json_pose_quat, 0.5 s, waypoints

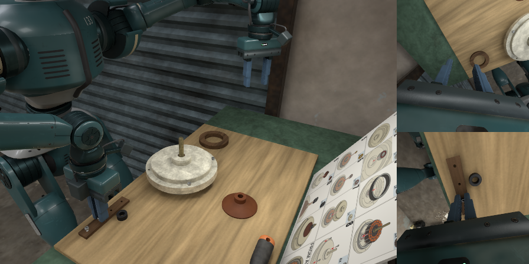R 343 -179 855, 0 0 -100, 100 1 0, 8. L 502 289 1046, 0 0 -100, -64 -77 0, 45. Base. Camera 759 -464 1318, -44 75 -49, 86 51 0
{"right": {"position": [0.343, -0.179, 0.855], "rotation": [0.000, -0.703, -0.712, 0.001], "gripper": 0.008}, "left": {"position": [0.502, 0.289, 1.046], "rotation": [0.001, -0.941, 0.340, -0.001], "gripper": 0.045}, "base": [0.000, 0.000, 0.000]}

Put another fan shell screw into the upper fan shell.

{"right": {"position": [0.344, -0.116, 0.916], "rotation": [0.000, -0.630, -0.776, 0.000], "gripper": 0.000}, "left": {"position": [0.502, 0.290, 1.046]}}
